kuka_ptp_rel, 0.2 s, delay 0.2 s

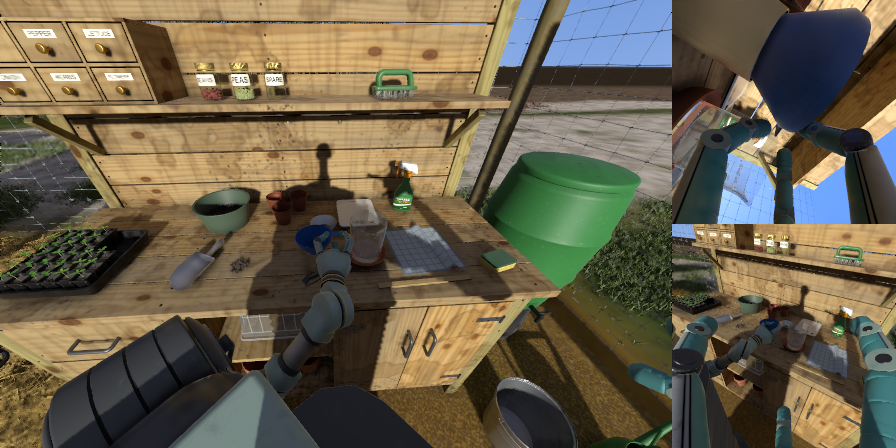R joints 60 32 0 144 -113 100 -72, 344 -85 402, 31 93 -21, 84 -38 -40, 142, tips 0 -82 147, 71 41 147, -71 41 147. L joints 0 13 -2 132 111 74 87, 477 403 134, 76 65 1, -58 68 45, 32, tips 0 24 147, 21 -12 147, -21 -12 147. Torso joints 407. Camera 91 58 558, 61 54 -58, 66 -75 0

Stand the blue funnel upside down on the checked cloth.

L: PTP_REL {A1 0.69, A2 0.54, A3 0.19, A4 -1.02, A5 0.58, A6 -0.25, A7 0.45}
L: GRIP(32.2)
